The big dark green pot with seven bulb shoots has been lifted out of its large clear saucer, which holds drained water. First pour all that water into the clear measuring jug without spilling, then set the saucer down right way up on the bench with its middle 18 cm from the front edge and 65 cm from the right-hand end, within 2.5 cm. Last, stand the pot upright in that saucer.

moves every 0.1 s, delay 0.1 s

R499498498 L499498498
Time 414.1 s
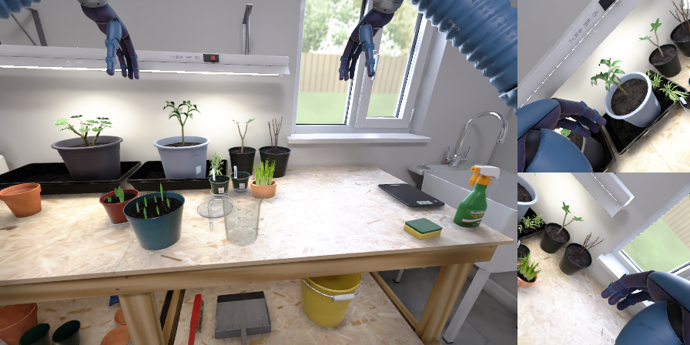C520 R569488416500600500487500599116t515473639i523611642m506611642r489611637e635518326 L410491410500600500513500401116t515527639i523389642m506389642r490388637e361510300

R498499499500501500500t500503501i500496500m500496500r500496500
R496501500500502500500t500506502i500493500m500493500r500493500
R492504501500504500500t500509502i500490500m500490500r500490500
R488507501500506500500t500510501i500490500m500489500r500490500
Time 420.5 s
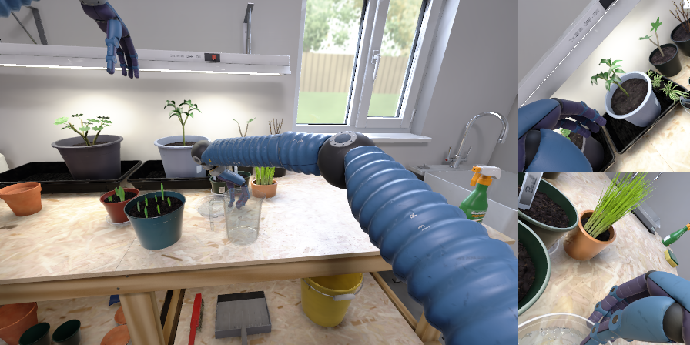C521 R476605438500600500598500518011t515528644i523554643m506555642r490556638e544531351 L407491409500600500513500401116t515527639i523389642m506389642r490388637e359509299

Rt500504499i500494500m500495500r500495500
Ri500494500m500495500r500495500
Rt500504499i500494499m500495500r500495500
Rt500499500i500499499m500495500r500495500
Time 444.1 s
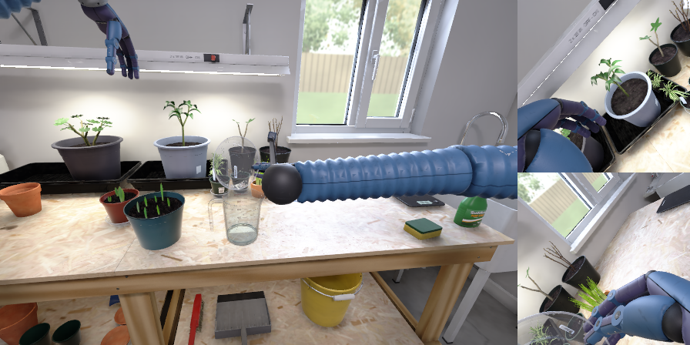C521 R501556409438517576577526558000t514538643i523549645m506548644r490545639e632529332 L410491410500600500513500401116t515527639i523389642m506389642r490388637e362510300

R495493506492494488500e495481497
R493493508491493486500
R494493508490493485500
R498494509489494485500
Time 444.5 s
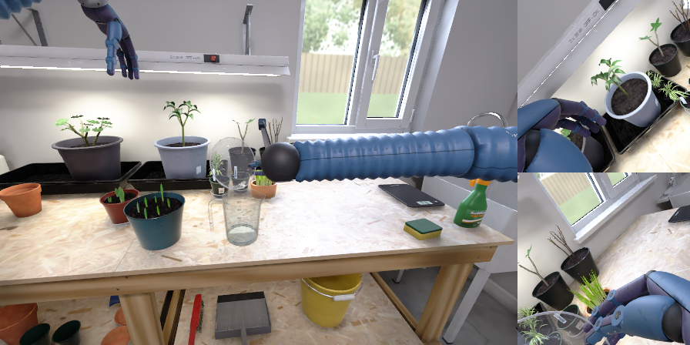C520 R498555412436541565576518562000t514538643i523549645m506548644r490545639e630519330 L410491410500600500513500401116t515527639i523389642m506389642r490388637e361510300

R504494509489495485500
R511494509489495486500
R519495509489496486500
R528495509488498487500
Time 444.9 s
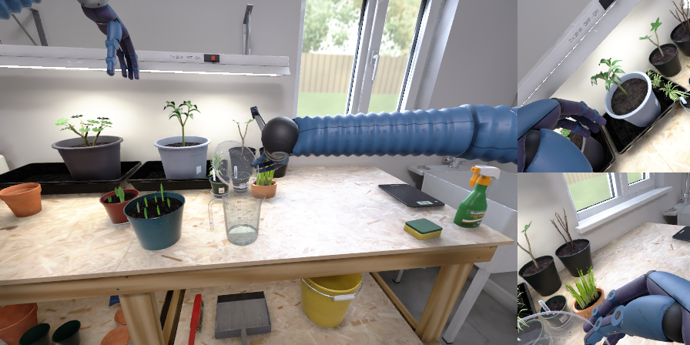C520 R501555415442561554575514565000t514538643i523549645m506548644r490545639e629514329 L410491410500600500513500401116t515527639i523389642m506389642r490388637e362510300

R535497510488499487500e505491492
R541497511488499487500e506492492
R543498510488500487500e504494494
R544497510488500487500
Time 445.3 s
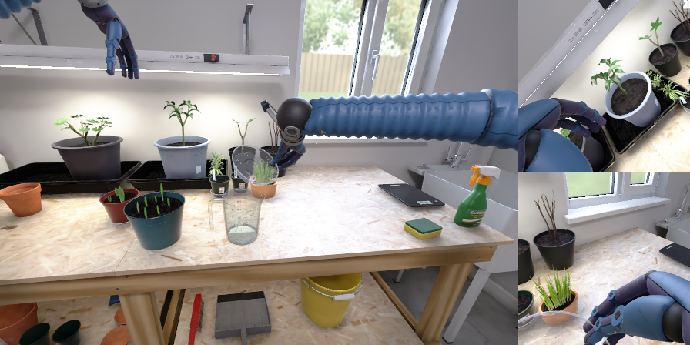C521 R517555420455579540576511564000t514538643i523549645m506548644r490545639e631509325 L410491410500600500513500401116t515527639i523389642m506389642r490388637e361510300

R544499511487500486500
R543499512487501486500
R540502511488501487500i494476487r500494497
R537507510490500488500e495499503
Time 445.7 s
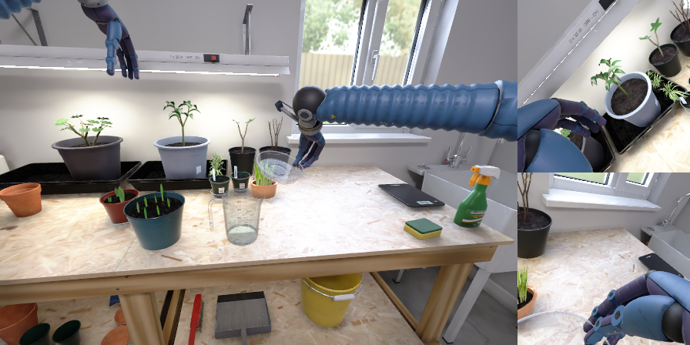C520 R539557424474594522578507562000t514538643i524548645m506548644r490545639e633507322 L410491410500600500513500401116t515527639i523389642m506389642r490388637e361510300

R533513509491500490500e495501504
R528520507492500492500i493477488
R522528506493500493500
R518535505495500494500
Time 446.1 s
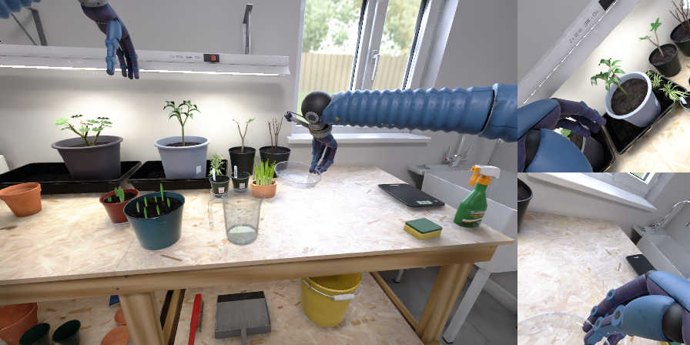C521 R551564427485598511578505562000t514538643i523549645m506548644r489545639e633508323 L410491410500600500513500401116t515527639i523389642m506389642r490388637e361510300

R514539503496500495500i494475487
R511543502496500497500
R509542502497500497500e496517511
R509540502497500497500t504538491i492478488e495515510
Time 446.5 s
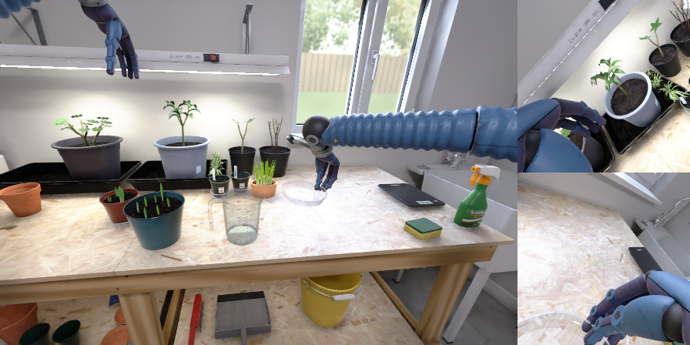C521 R557582428491599504579505561000t514537643i526548645m506548644r489545639e633514326 L410491410500600500513500401116t515527639i523389642m506389642r490388637e361510300

R507534501498500498500e495513509
R506531501498500499500
R504524500499501499500i491480490r501492496
R503519499
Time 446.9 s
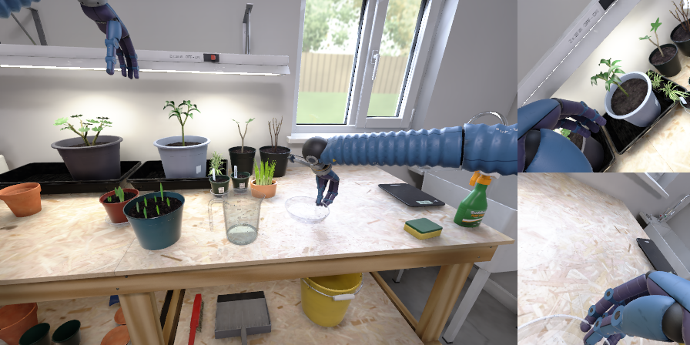C521 R557598429494600501579505561000t514537643i527547644m506548644r489546639e630520328 L407491409500600500513500401116t515527639i523389642m506389642r490388637e358510299

R501512499i492478489
R500507499i497472485r500497498
R499505499
R500503499i492478488
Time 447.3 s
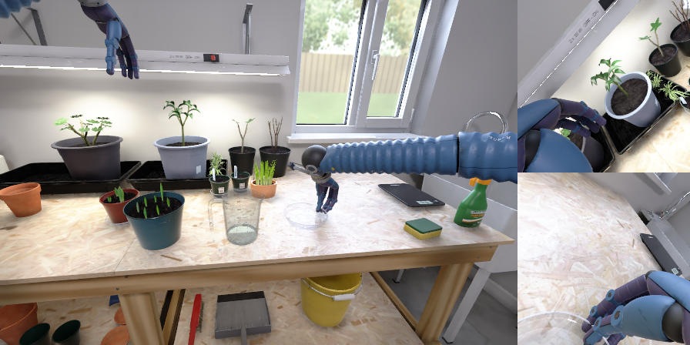C521 R561603429494600501579504561000t515537643i526547645m506548644r489545639e633522329 L410491409500600500513500401116t515527639i523389642m506389642r490388637e361510300

hold
hold
hold
Rt501520497i495489495m499494497r501497498 L500499498500499500500t500497501i500504500m500503500r500503500
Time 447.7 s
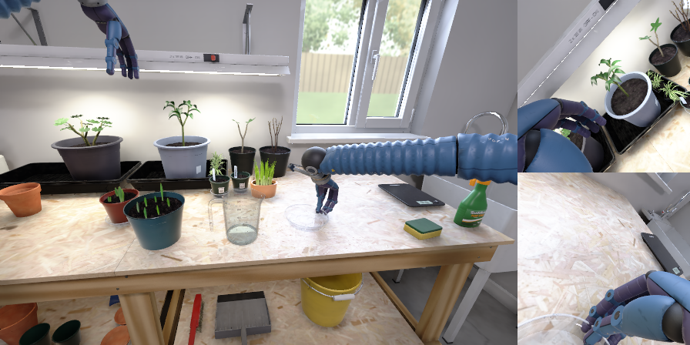C521 R561604429494600501579504561000t515537643i526547645m506548644r488546639e633523330 L410491409500600500513500401116t515527639i523389642m506389642r490388637e361510300

Rt499500500i499500500m500499500r500499500 L499501497500497499500t500494502i500507500m500507500r500507500
Rt500499500i500501500m500501500r500501500 L499504495500495499500t500491502i500510500m500510500r500510500
L498506494500494499500t500490501i500510500m500511500r500511500
R500498499t501500500i500500499m500501499r500501500 L497509493499491498500t500491503i500510500m500511500r500511500
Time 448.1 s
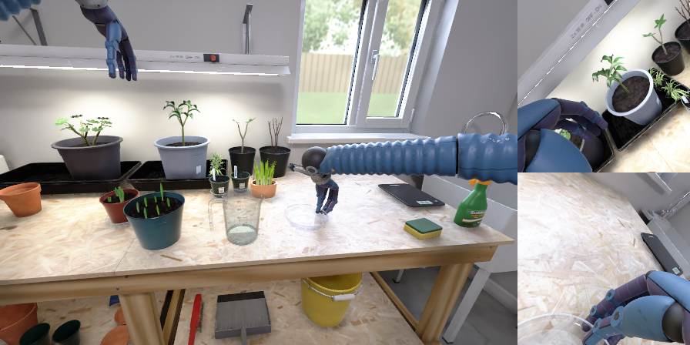C521 R561604429494600501579504561000t515535644i526549645m506549644r488547639e633523330 L410492408501600500518500402106t515519641i523398642m506398642r490397637e360510300

R500497500t500499500i500500499m500501499r500501500 L497511491499489497500t500492501i500510500m500511500r500510500
R501495500t500495501i500504499m500505499r500505499 L497514489499486497500t500489500i500511500m500511500r500510500
R501492500t499490501i498511499m500507499r500509499 L497516488498484497500t500488500i500511500m500511500r500511500
R500487500t500488501i498511498m500508499r501509498 L496518486498483497500t499495499i500511500m500511500r500511500e492507496
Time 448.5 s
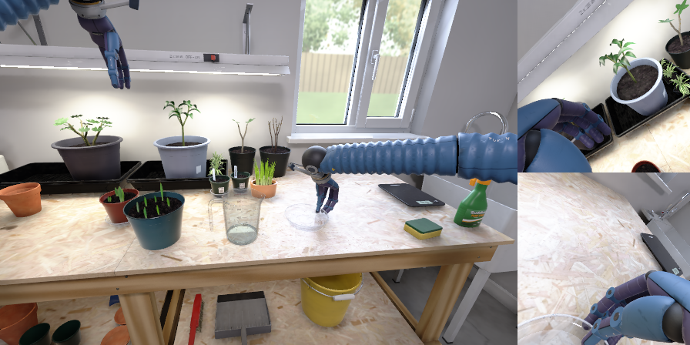C521 R561603430494600501579504561005t515532644i526551644m506552643r488550638e633523329 L409498405505600499536497407079t516506642i523412642m506412642r490411637e357513298

R498483500t500489500i498509498m500508499r501510499 L496519486498482496500t499496500i500511500m500510500r500511500e492506496
R493478499499499500500t500490500i498507499m500509500r501511500 L496519485498481496500t500496498i500505500m500505500r500505500e492504494
R487474498t500490500i499508500m500510500r500512500 L496520485498481496500t501493499i500505500m500505500r500505500e492496490
R480470497499500501500t500489499i499510500m500510500r500511500 L497521485498481496500t500494501i500504500m500504500r500504500e493489486
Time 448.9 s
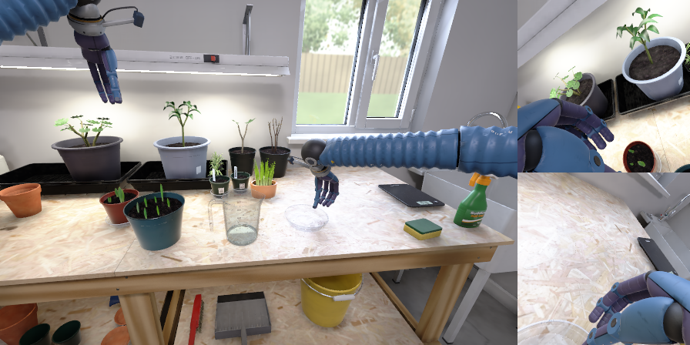C520 R558595430494600500579505561034t515516645i523565642m506565642r490566637e631519329 L407509399512599499562491422062t515500643i523423642m506423642r490422637e351514293

R473465495t500491499i500508500m500509500r500509500 L496519485498481496500t500495501e494485484
R466465492499501501500t500495500 L496520485498481496500t500495501e495484484
R461462491499501502500t500499500 L496519486498481496500t500496500e497483485
R458463490498500502500 L496520485498481496500t500496500e498483486
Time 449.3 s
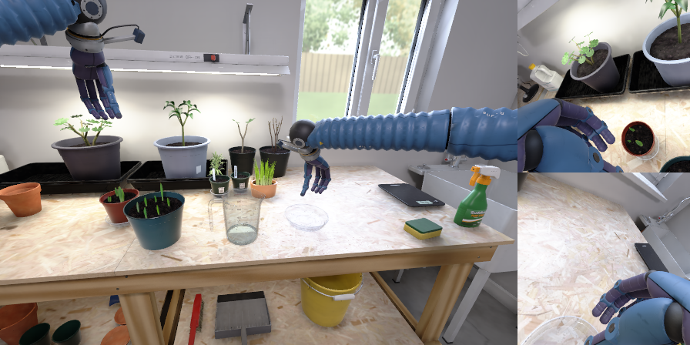C521 R544580427492600499579507560050t515508644i523573642m506574642r489574637e623512331 L406518393518598501581485443053t515494644i523427642m506426642r490426637e348507284

R458465490498500502500 L497521485498481496500i500502500m500501500e499484486
R457464490498500502500 L497519485498481496500i500499500m500499500e500486488
R457466490498500502500 L497520485498481496500i500499500m500499500e500489490
R455470490498500502500 L497519485498481496500m500499500e500491492
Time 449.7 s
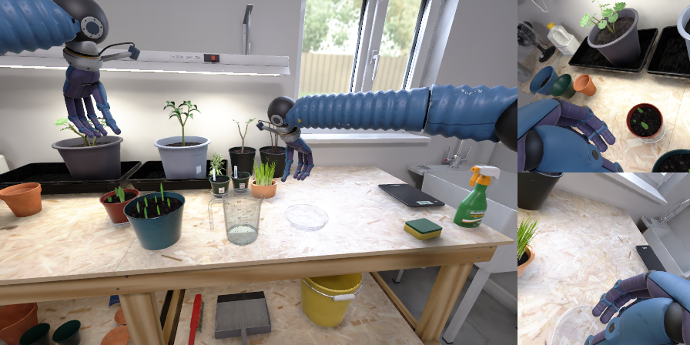C520 R528567424489599496579511560050t515509644i523573642m506574642r489574637e614507333 L405527388523597503592479466050t515491644i523427642m506426642r490426637e347502279

R454475489497501503500 L497519485498481496500e501490492
R453481488496501504500 L497520485498481496500e501491493
R452485488496501505500 L498520486498481496500e499498497
R449490489496500506500 L500521487497482497500e497505501
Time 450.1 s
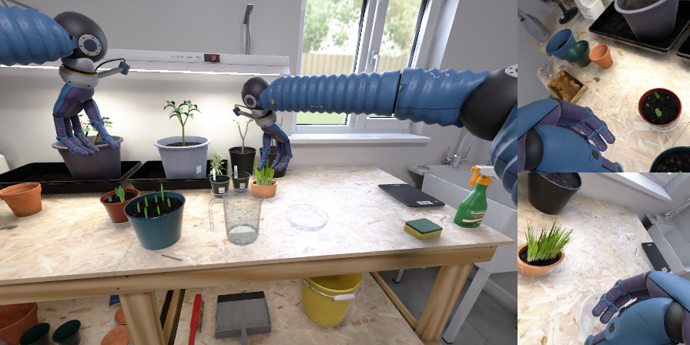C520 R507558419485598491579517558050t515509644i523573642m506574642r489575637e600502337 L404536382528596508596473494050t515491644i523426642m506426642r490426637e346497273

R448495489495500506500 L500523488497482497500e497509504
R448497488495501506500 L501524490498481496500e497510505
R449496488495501506500 L503525492498481496500e497511506
R451497488495501505500 L504525494498482496500e499510508
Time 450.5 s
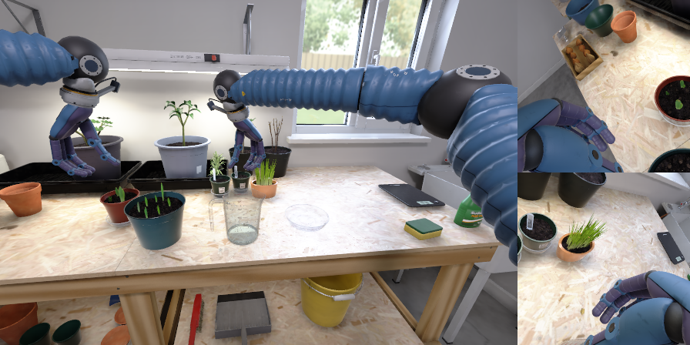C521 R484556414476596485578528556050t515509644i523573642m506574642r489575637e585502341 L404547378530594514592467522050t515491644i523426642m506426642r490426637e344500272

R452501488496501505500 L505525496498484497500
R454506489497501504500 L505523498498486497500
R458508490498500503500 L506520500499488497500
R464510491499500502500e467510505 L505517501499490498500
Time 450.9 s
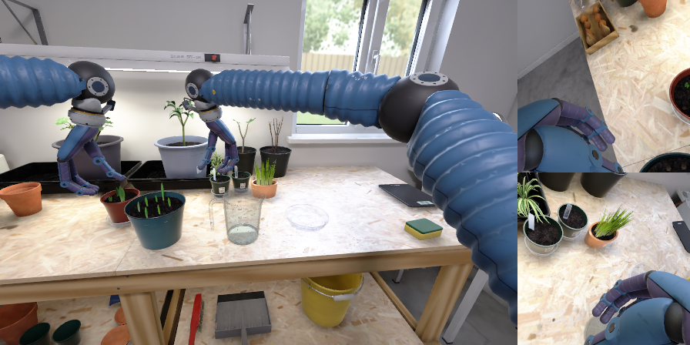C521 R463558409471593479577536553050t515509644i523573642m506574642r489575637e569505344 L406558377531593519583464543050t515491644i523426642m506426642r490426637e344503274

R469511491e470508503 L505513501499492499500
R476509493500500501500e474508503 L504508500500495499500
R482509494 L503505499500497499500
R489505496 L502501499
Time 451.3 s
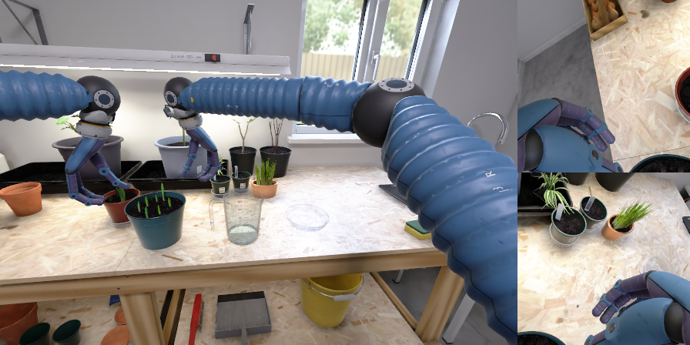C521 R450563406470593478576537553050t515509644i523573642m506574642r489575637e558507345 L407564378531593521577463552050t515491644i523426642m506426642r490426637e344506277

R493503497
hold
R500499499
hold
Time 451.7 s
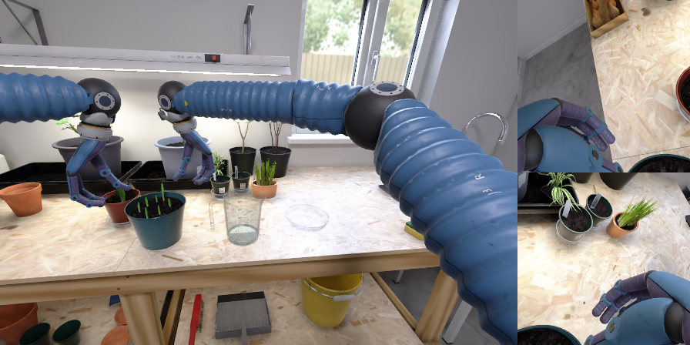C520 R447565406469593478576537553050t515509644i523573642m506574642r489575637e555508345 L407565378531593521577463552050t515491644i523426642m506426642r490426637e344506277

hold
hold
hold
R502498499 L502496499
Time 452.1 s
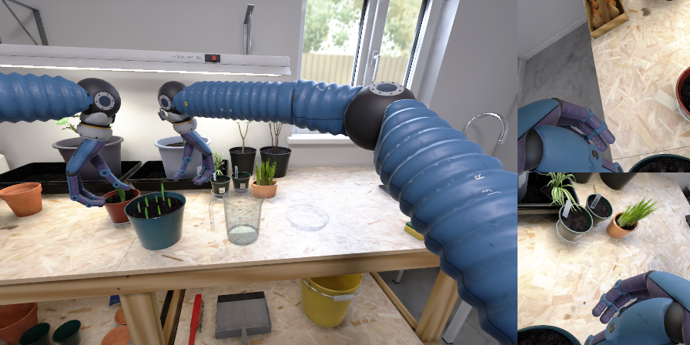C520 R447565406469593478576537553050t515509644i523573642m506574642r489575637e555509345 L407565378531593521577462552050t515491644i523426642m506426642r490426637e344506277

L503496498
hold
R502498499 L501498499
hold
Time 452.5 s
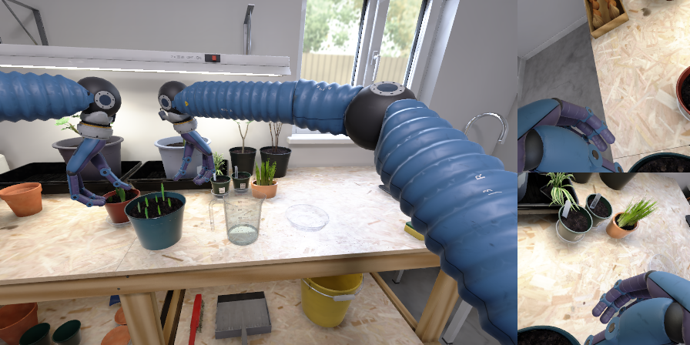C520 R447565406469593478576537553050t515509644i523573642m506574642r489575637e555509345 L408564378531593521577462552050t515491644i523426642m506426642r490426637e344506277

Ri500499500m500499500r500499500 Lt500499500i500501500m500501500r500501500
R501500499t500504500i500495500m500495500r500496500 L502500499t500496500i500504500m500504500r500504500
R500502498t500505501i500494500m500494500r500495500 L502503500t500495500i500505500m500505500r500505500
R499508498i500494500m500494500r500495500 L503508501t500495500i500505500m500505500r500505500
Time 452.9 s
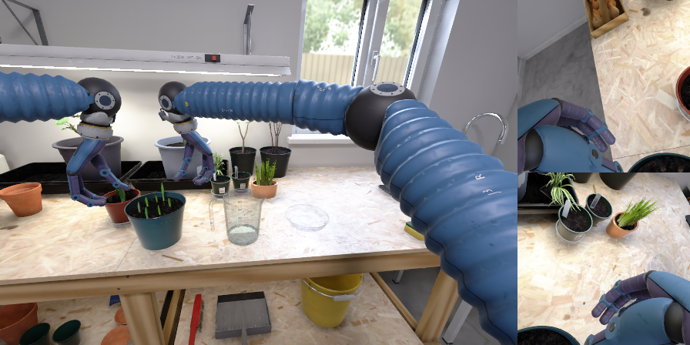C520 R447565406469593478576537553045t515511644i523570642m506571642r490572637e556509345 L408565378531593521577462552045t515488644i523429642m506428642r490428637e344506277

R498513497t500505500i500494500m500494500r500495500 L503512501500499500500t500495500i500505500m500505500r500505500
R497516497500501500500i500494500m500494500r500495500 L504517502t499495500i500505500m500505500r500505500e503505508
R497518496i500494500m500494500r500495500 L504519503t499495500i500505500m500505500r500505500
R497518496t500505500i500494500m500494500r500495500 L504518502t500495500i500505500m500505500r500505500
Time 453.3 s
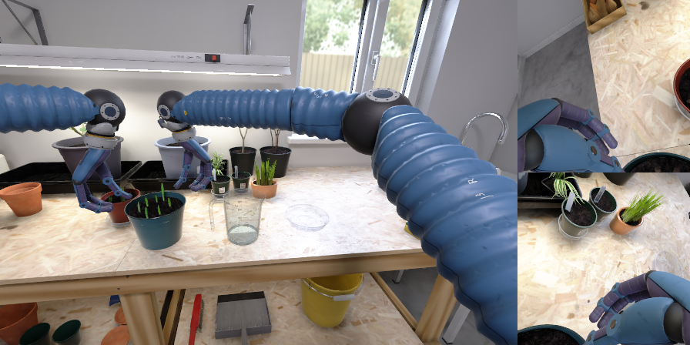C520 R446573405469593479577537552030t515517644i523562643m506563642r490565637e555512347 L409572380531593521576463553030t515480644i523436642m506435642r490435637e344508279

R498516496t500505500i500494500m500494500r500495500 L504516501t500495500i500505500m500505500r500505500
R498512497t500505500i500494500m500494500r500495500 L504513501t500495500i500505500m500505500r500505500
R499509497t500505500i500494500m500494500r500495500 L504510501t500495500i500505500m500505500r500505500
R499506498t500505500i500494500m500494500r500495500 L503507500t500495500i500505500m500505500r500505500
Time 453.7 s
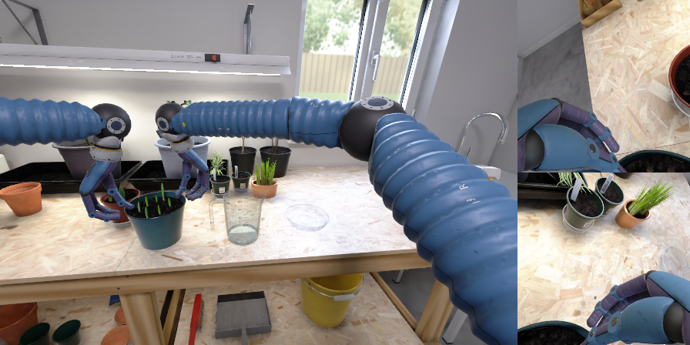C521 R441579403469593479576537552018t515522644i523555643m506556643r490559637e551515347 L407579380531593521576463553019t515475644i523441642m506441642r490441637e341510280

R500504498t500505500i500494500m500494500r500495500 L502503500t500496500i500505500m500505500r500505500
Rt500505500i500494500m500494500r500495500 L502501499t500501500i500505500m500505500r500505500
Rt500505500i500494500m500494500r500495500 L501500499t500501500i500505500m500505500r500505500
R501499500t500499500i500499499m500494499r500495500 Li500505500m500505500r500505500
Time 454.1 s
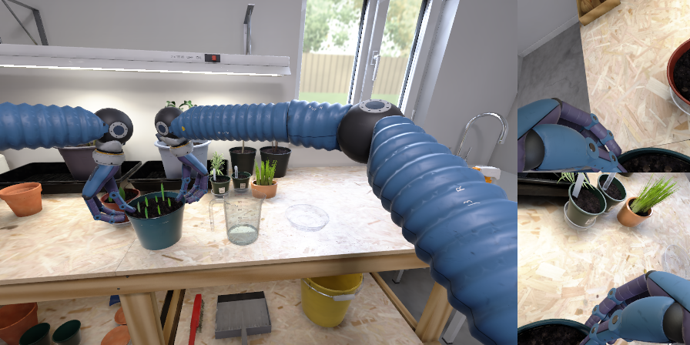C520 R444581404469593479577537552007t515527644i523549643m506549643r490553637e554516348 L410581381531593521576462553012t515475644i523448642m506447642r490447638e344511282

Rt500508500i499494497m499497498r500493500 Li500505500m500505500r500505500
Rt501519499i497490495m499495496r500491500 Li500505500m500505500r500505500
Rt502530497i496486493m499492495 Li500505500m500505500r500505500
Ri496486493 Lm500502500r500505500
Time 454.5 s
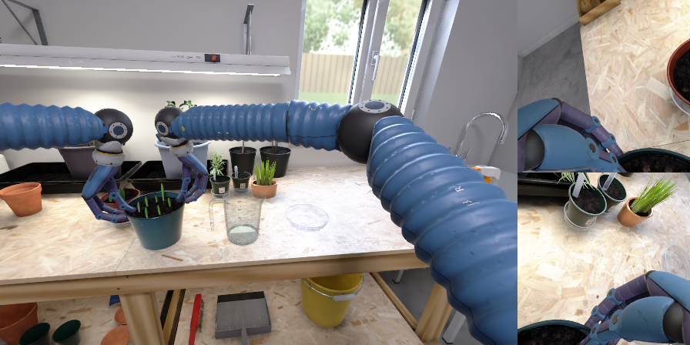C520 R444581404469593479577537552004t515528644i523547642m506547642r489544638e554516348 L410581381531593521576462553008t514476644i523453643m506453643r490454638e344511281

Rr500496498 Lt501491500i499504497m500502498
Rr501495497 Lt501480499i497509495m500505497
Lt502470498i496513493m500507496
hold
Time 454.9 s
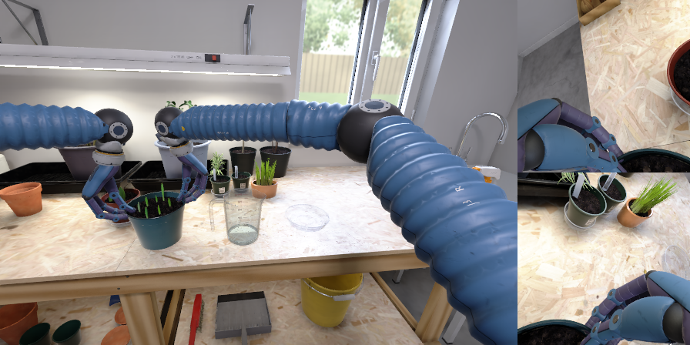C520 R444581404470593479577537552003t514529645i523547642m506547642r490543638e554516348 L410581381531593521576463553005t514474644i523455642m506454642r490457638e344511282

Lt502472497m499508496r500504498
hold
hold
hold
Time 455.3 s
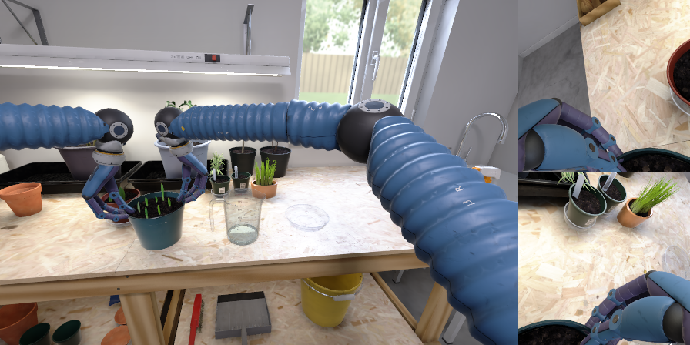C520 R444581404470593479577537553003t514529645i523547642m506547642r490543638e554516348 L410581381531593521576463553003t514472645i523455642m505454642r489458638e344511282

R501499498 L502499499
R500499498
R500498498 L503498500
R499495497 L504495501
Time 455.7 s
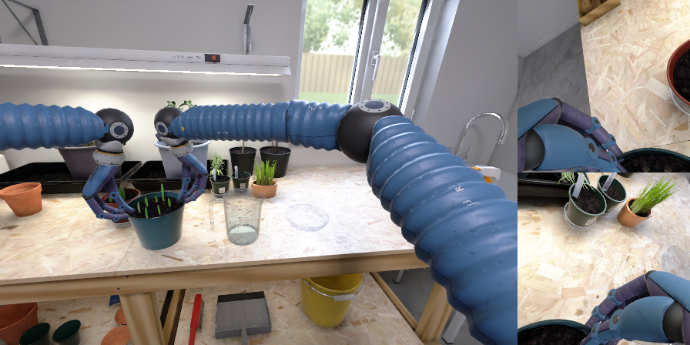C520 R444581404470593479577537552003t514529645i523547642m506547642r490543638e554516348 L410581381531593521576463553003t514472645i523454642m505454642r489458638e344511282

R498491497r500497498 L504491501
R498485497 L504485500
R499479496 L504479499i496516492m500510495
R499476496 L504477499e505493502
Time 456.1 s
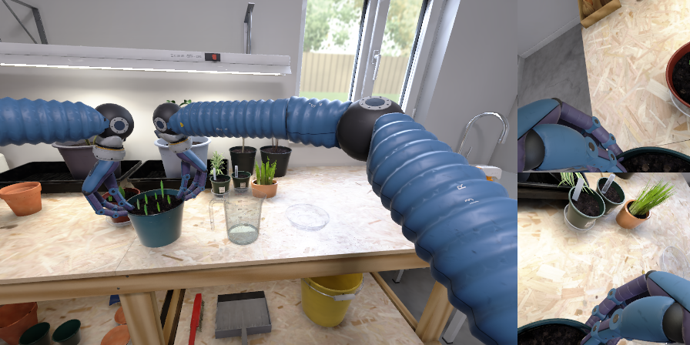C521 R440577403470593479577537553002t515531645i523548643m506549643r490545638e551514347 L407577380530593521576463553003t514470645i523453643m505452643r489457638e342510281

R499478497 L504479500e505493502
R499483497 L504483501
R499488497 L503488501
L503492500
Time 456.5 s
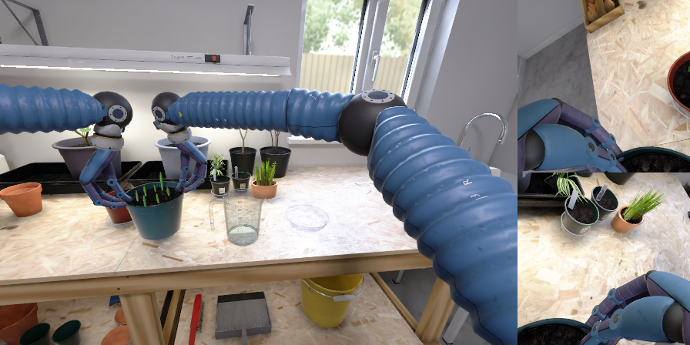C520 R444571404470593479577537552002t515531645i523548643m506549643r489545638e553511346 L411571381530593521576463553003t514470645i523453643m506452643r489457638e346507281

R498495497
hold
hold
hold
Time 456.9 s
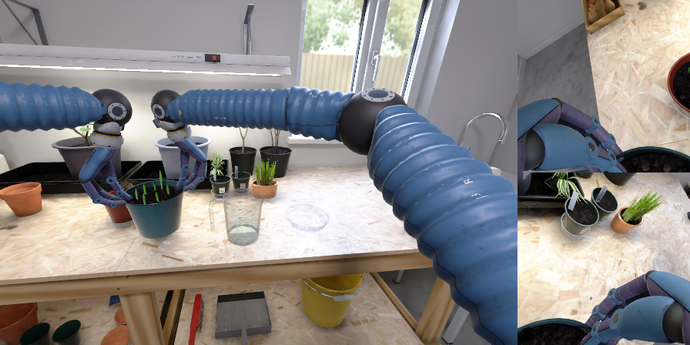C521 R440570403470593479577537553002t515531645i523548643m506549643r489545638e550511346 L408570380530593521576463553003t514470645i523453643m506452643r489457638e344507280

hold
hold
hold
hold
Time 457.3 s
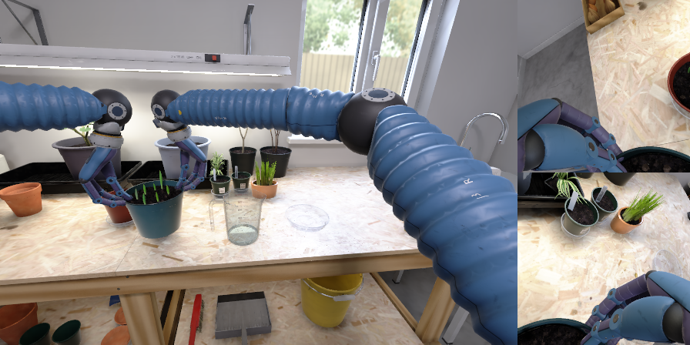C521 R440570403470593479577537553002t515531645i523548643m506549643r489545638e550511346 L408570380530593521576463553003t514470645i523453643m506452643r489457638e343507280

hold
hold
hold
hold
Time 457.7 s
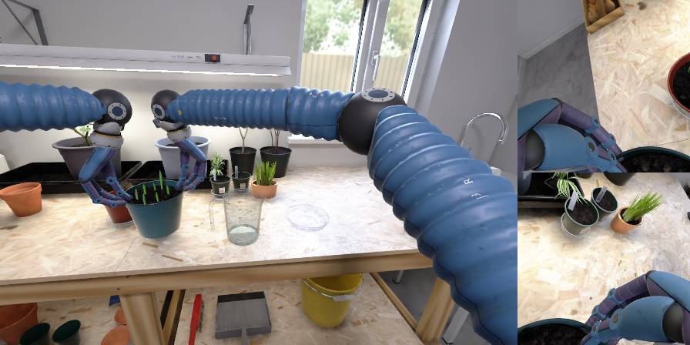C521 R440570403470593479577537553002t515531645i523548643m506549643r489545638e550511346 L408570380530593521576463553003t514470645i523453643m506452643r489457638e343507280

hold
hold
hold
hold
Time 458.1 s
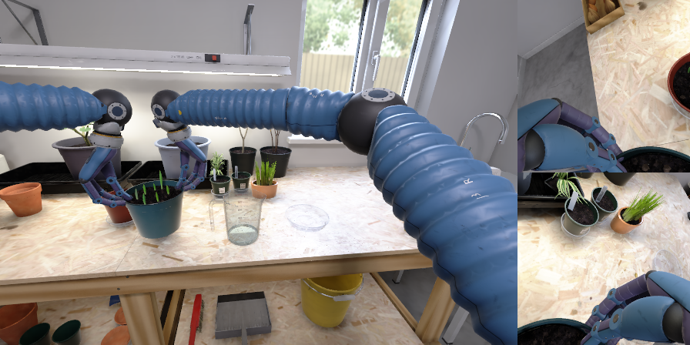C521 R440570403470593479577537553002t515531645i523548643m506549643r489545638e550511346 L408570380530593521576463553003t514470645i523453643m506452643r489457638e343507280

hold
hold
hold
hold
